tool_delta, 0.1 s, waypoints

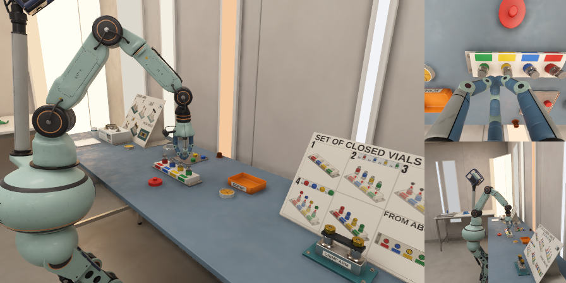R -112 387 1111, 0 100 1, -22 0 97, 0, tips 0 -7 147, 6 3 147, -6 3 147. Base. Camera 491, 0 28 96, 100 -2 0

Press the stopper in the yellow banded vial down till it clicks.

R515524510500500500500t500511494i486492491m514493491 B500501500
